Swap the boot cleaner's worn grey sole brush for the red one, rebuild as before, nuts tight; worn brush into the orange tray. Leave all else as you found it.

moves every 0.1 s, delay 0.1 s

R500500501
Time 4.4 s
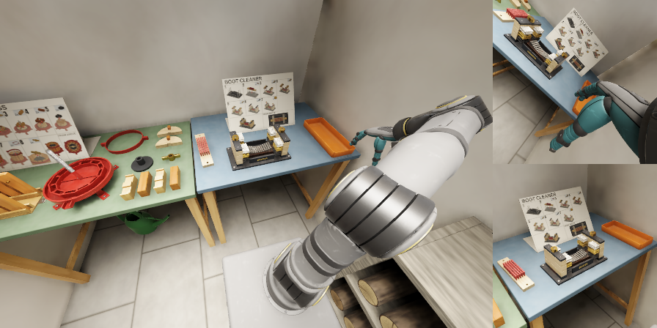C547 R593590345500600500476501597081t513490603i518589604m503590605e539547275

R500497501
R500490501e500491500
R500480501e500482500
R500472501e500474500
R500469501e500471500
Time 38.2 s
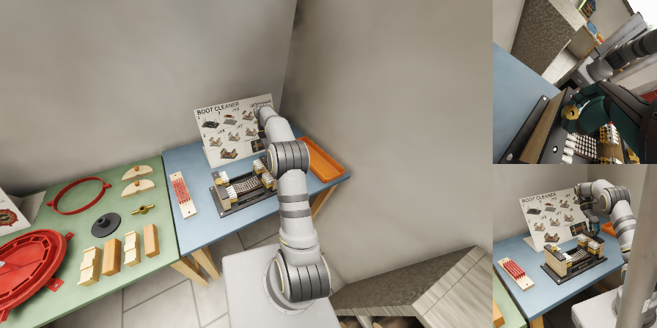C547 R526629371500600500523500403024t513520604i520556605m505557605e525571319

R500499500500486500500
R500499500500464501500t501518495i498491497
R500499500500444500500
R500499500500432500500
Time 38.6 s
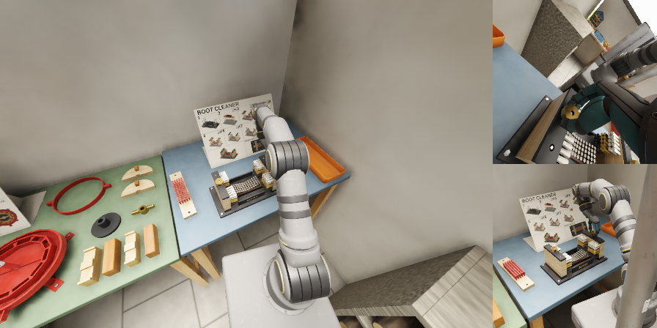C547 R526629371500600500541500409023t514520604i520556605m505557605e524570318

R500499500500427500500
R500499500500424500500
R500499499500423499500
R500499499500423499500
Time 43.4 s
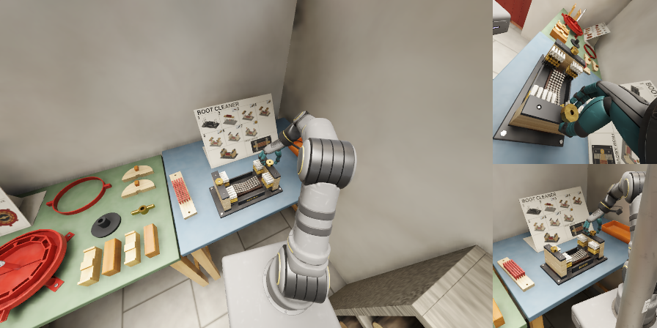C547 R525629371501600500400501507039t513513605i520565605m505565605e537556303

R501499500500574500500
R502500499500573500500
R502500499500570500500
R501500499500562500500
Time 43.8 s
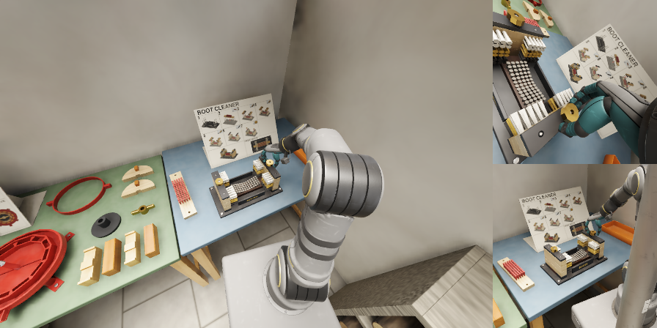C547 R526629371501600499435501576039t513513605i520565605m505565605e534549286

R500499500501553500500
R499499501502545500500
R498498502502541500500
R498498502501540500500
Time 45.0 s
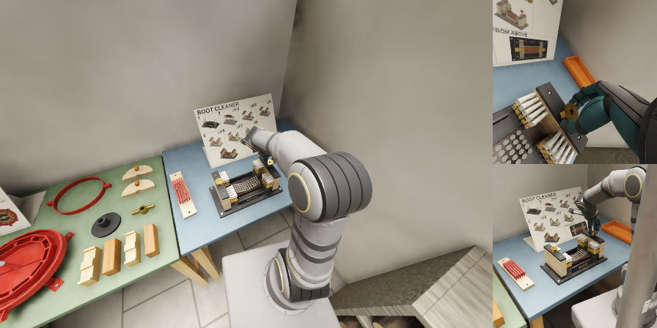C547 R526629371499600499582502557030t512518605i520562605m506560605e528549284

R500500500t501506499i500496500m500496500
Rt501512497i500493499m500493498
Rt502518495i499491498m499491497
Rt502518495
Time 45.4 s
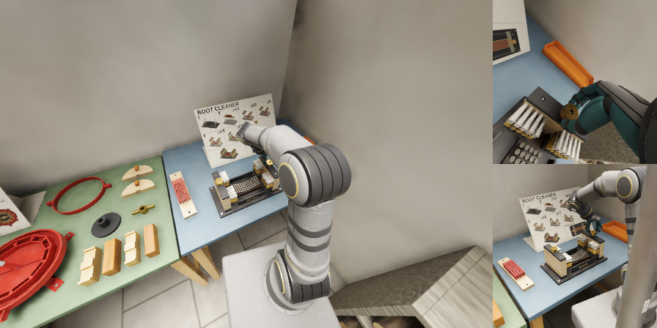C547 R526629371500600500595500533026t512520604i520559605m506558605e526551292

Rt502518495i499492498m500491497
R501500501500488500500
R501500501500467500500m500493498
R501500501500445501500
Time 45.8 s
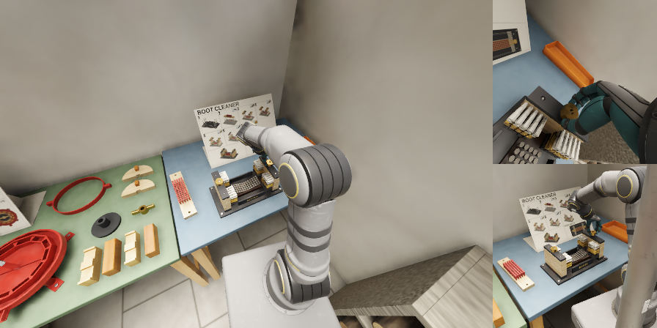C547 R526629371500600500594500534024t513521604i520558605m505557605e526551291

R501499501500431501500
R500499500500431500500
R500499500501440500500
R500499500502449500500
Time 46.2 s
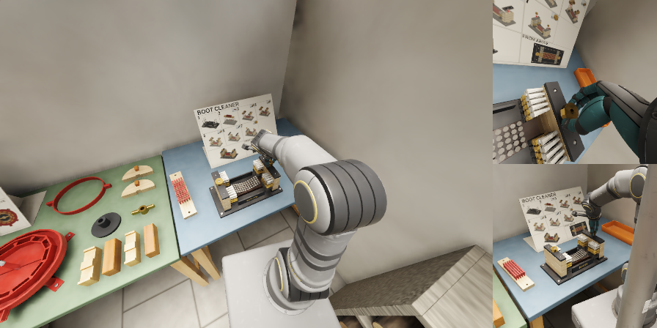C547 R526629371499600499550502587023t513522604i520559605m505557605e529548280

R500499501502455500500
R500499501501458500500
R500499501501460500500
R500499501501461500500
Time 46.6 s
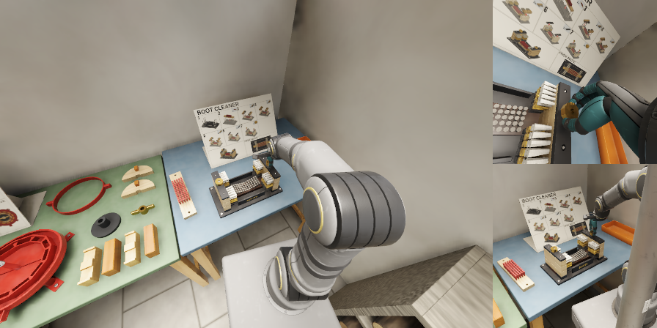C547 R526629371500600499503501600023t512523604i520560605m504558605e531547275

R500499501501460500500
R500499501501452500500
R499499501501441501500t501515496i499490498m501491497
R499498501501431501500
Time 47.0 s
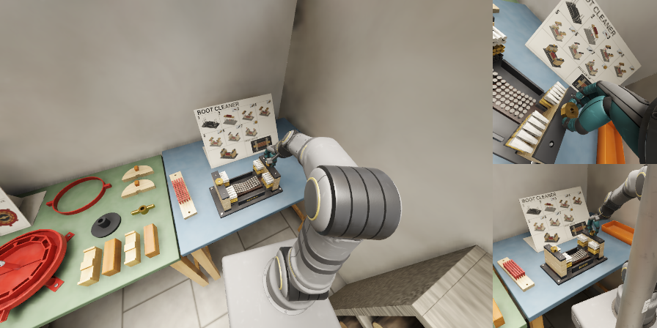C547 R526629371501600499461502592023t513523604i520560605m505558605e532547277

R498498501501425502500
R498499500501423502500
R499499500501422502500
R499499499500422501500
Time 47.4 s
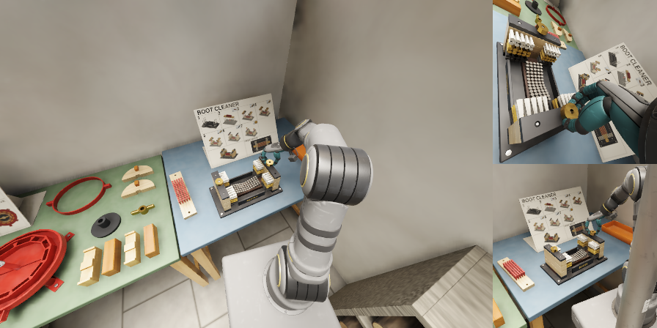C547 R526629371501600499412501548023t511522604i521559605m505557605e534551291

R500499499500422501500t503517495i498492498m500492497
R500499498500423501500
R500499498499423501500
R501500499499423500500
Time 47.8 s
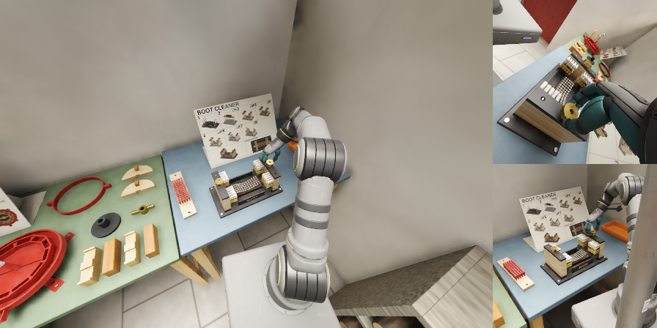C547 R526629371501600501406501467023t511522604i520558605m506557605e537560308

R501500499499424500500
R501499499499440500500
R501497499499462500500
R501496499
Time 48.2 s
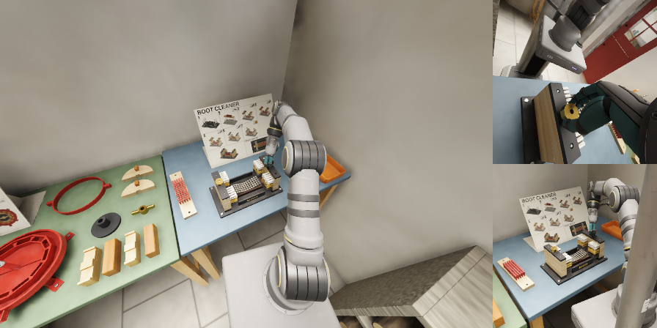C547 R526629371500600500462500407023t511522604i520558605m506557605e534570318

R501495499
hold
hold
Rt505517494
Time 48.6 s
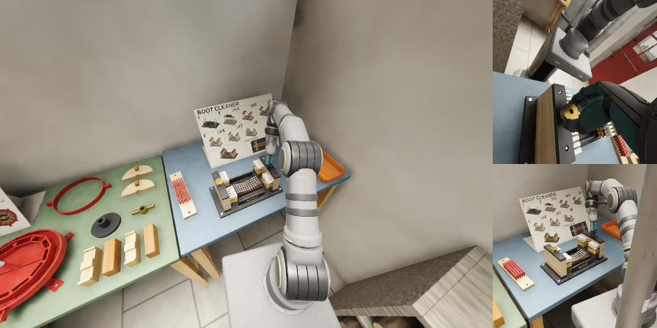C547 R526628371500600500472500404023t511522604i520558605m506557605e533572320

hold
hold
R501495499500512500500
R501492499500524500500
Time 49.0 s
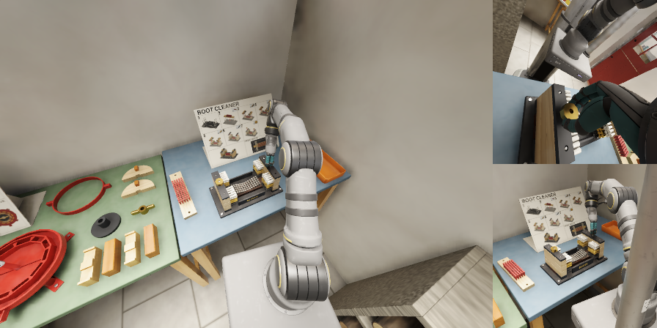C547 R526628371500600500472499404023t512522604i520558605m506557605e533572320

R502489500501537500500
R501488501500545500500
R499486508500543500500
R497486519500537500500
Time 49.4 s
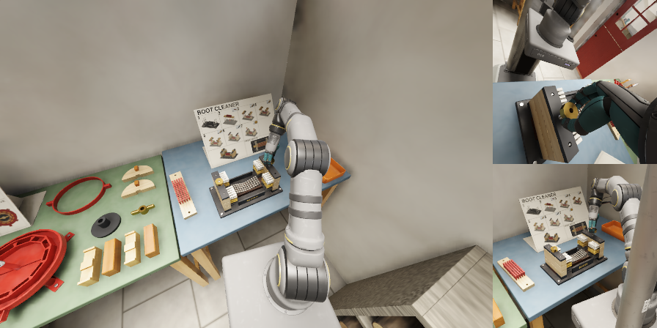C547 R526625371500600500440500420023t513522604i520559605m506556605e535569317

R493492535500539500500t502514497i499493499m499494498
R490501550500545500500t501516496i499492498
R488511559500552500500i499491498m499493498
R488519562500554501500t501518495i499489497m500491497
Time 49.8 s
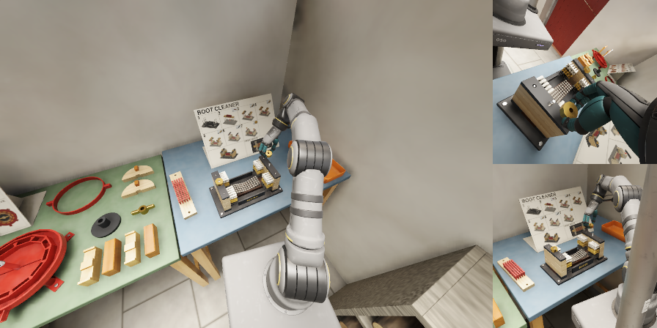C547 R524623381501600500412501453023t513523604i520559605m505556605e537570318

R489528556500548501500
R491537546501539501500
R494547532501525500500
R497554519501514500500
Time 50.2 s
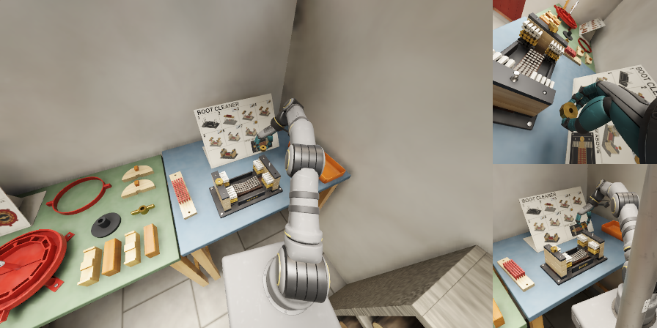C547 R520632398500600499400500500022t513522604i521559605m505556605e538578324

R499559509
R500559504e498518509
R500553501
R500544500
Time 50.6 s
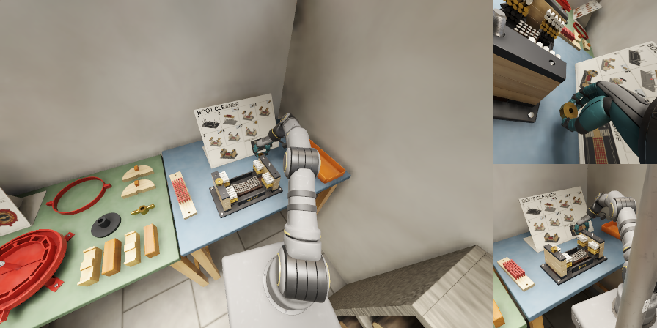C547 R520647401500600499400500507022t513522604i521559605m505556605e538583327

R500532500
R500523500
R500513500
hold
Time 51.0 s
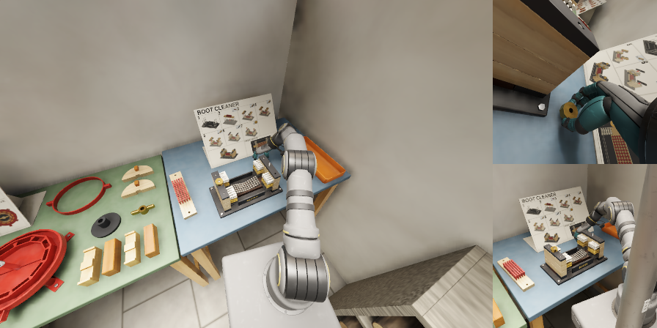C547 R520659401500600500400500508022t513522604i521559605m505556605e537587329

hold
hold
hold
hold
Rt501509498i499495499m500496499
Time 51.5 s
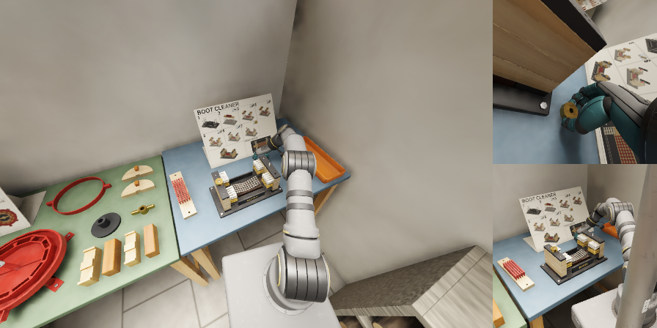C547 R519661401500600500400500508022t513522604i521559605m505556605e537588329

Rt501500500i500499500m500499500
Rt500499500i500501500m500501500
Rt500499500i500502500m500502500
Rt500499500i500502500m500503500
Rt500498500i500503500m500503500
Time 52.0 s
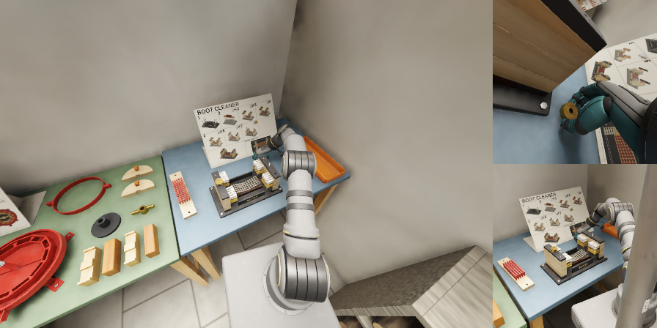C547 R520661401500600500400500508027t513520604i521561605m505557605e537588329

Rt500491500i500508500m500509500
Rt500491500m500509500
Ri499504500m500507500
hold
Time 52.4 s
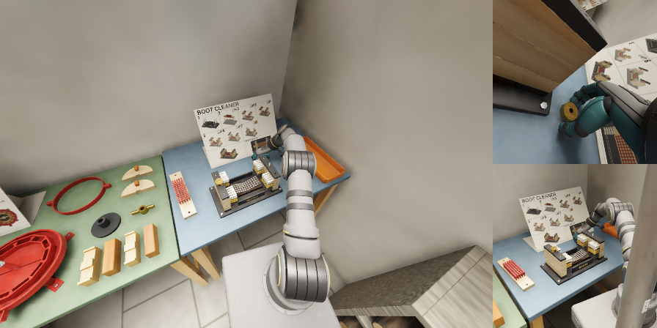C547 R519661401500600500400500508042t513512605i521568605m505566605e537588329

hold
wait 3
R500494500
R500483500
R500470500
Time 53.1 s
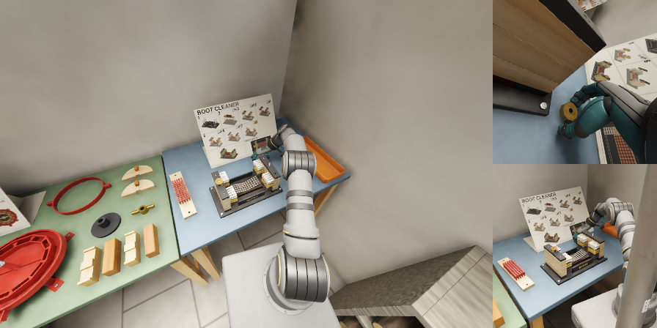C547 R519660401500600500400500508045t513511605i520568605m505568605e537588329

R500458500
R501450498
R501447495
R502449492500506500500
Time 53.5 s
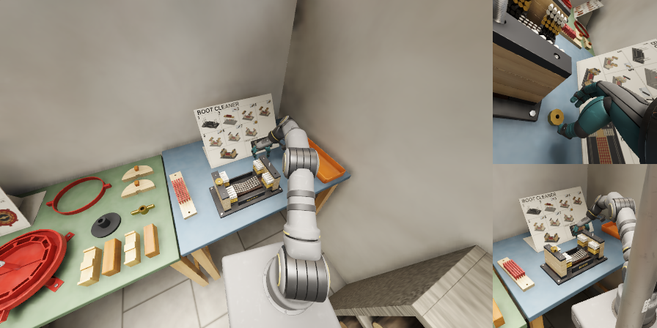C547 R519648401500600500400500508045t513511605i520568605m505568605e537584327

R503456489500516500500
R504465486500529500500
R504473484500542500500
R504478482499551501500
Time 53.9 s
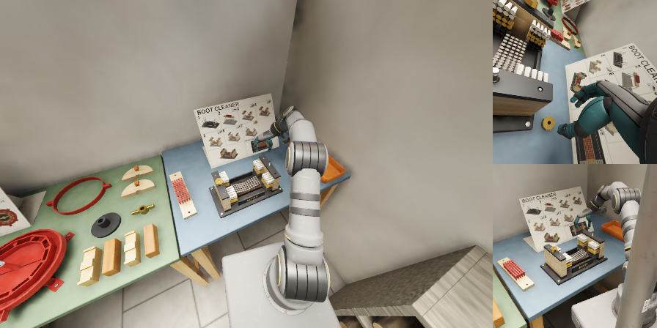C547 R520635398501600500403500525045t513511605i520568605m505568605e537572320

R504482481499556501500
R505484479500558500500
R505486477500559500500
R505487477500557500500
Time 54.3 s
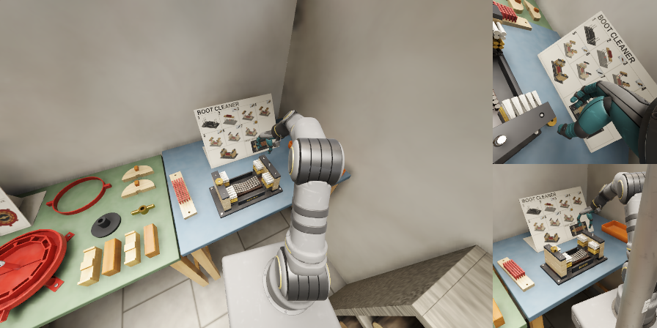C547 R521630393500600500428500569045t513511605i520568605m505568605e533557304

R505488478500555500500
R505488480500552500500
R504488481500549500500
R503489482501548500500
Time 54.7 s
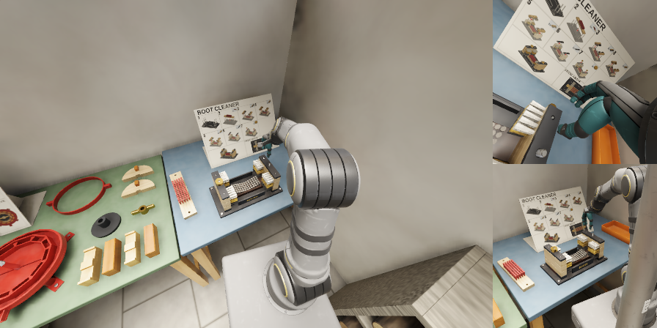C547 R523626385500600499486501599045t513511605i520568605m505568605e528550289

R503490482500549500500
R505490482501553499500
R506492483501557498500e486501497
R506493484501559497500
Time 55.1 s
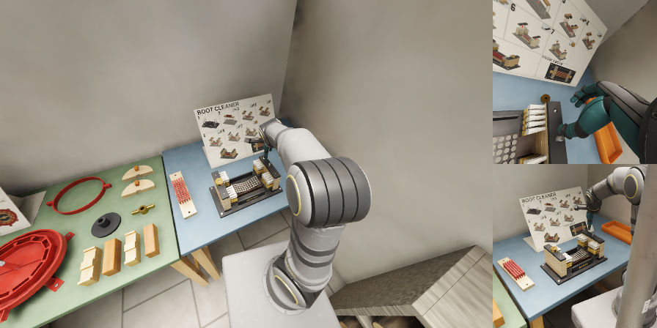C547 R523623379498600498537502593045t513511605i520568605m505568605e527548282

R506497485500557497500
R505502484500552497500
R505514484500540498500
R504527486500525498500
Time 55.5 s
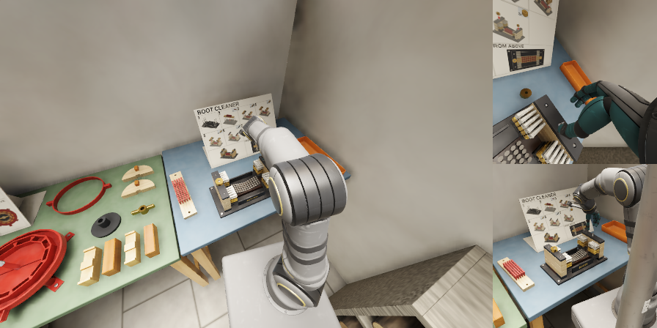C547 R525622375499600500578501562045t513511605i520568605m505568605e521549283

R503538491
R502544495
R501541498
R501532499
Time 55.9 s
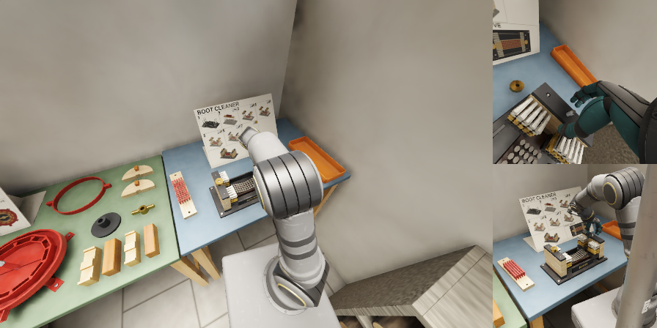C547 R526632371500600500590500544045t513511605i520568605m505568605e515551287

R501523500
R501517500t500501500
R501514500t500506500i500495500m500495500
R501513500
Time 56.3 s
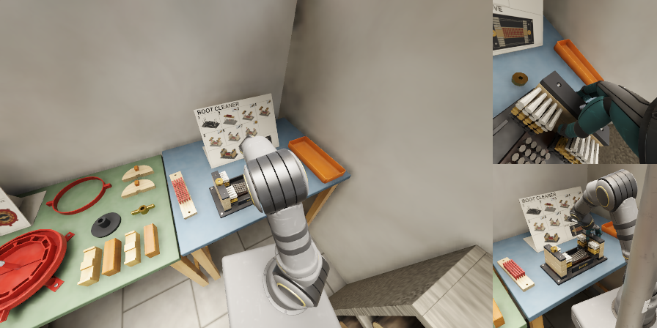C547 R526641371500600500590500544045t513511604i520568605m505568605e512554290

R501511500t500505500i500495500m500495500
Rt500504500i500495500m500495500
R500503501t500504500i500495500m500495500
Rt500504500i500496500m500495500
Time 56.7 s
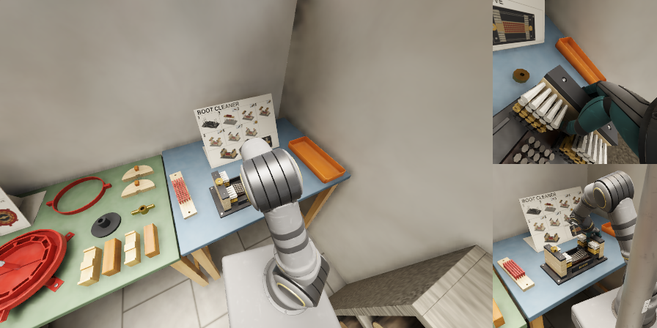C547 R526644371500600500590500544031t513517605i520561605m505561605e510555291

Rt500504500i500496500m500495500
Rt500500499i501500500m501500500
Rt501511497i500496499m500496498
Rt502521494i499491497m500491496
Rt502527491i498487496m499487495
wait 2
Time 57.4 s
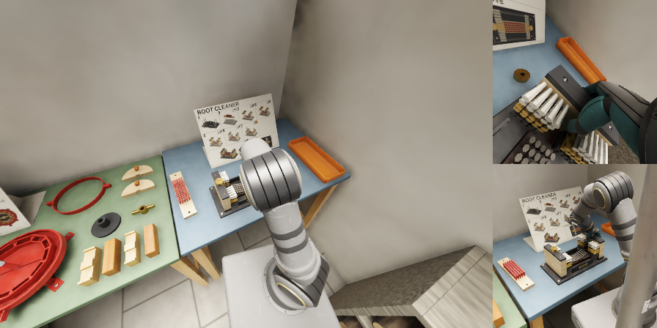C547 R526645371500600500590500544025t513521604i520558605m506558605e510555292

R501495500t503525491
R501489500
R501479500
R501469500
R501459500
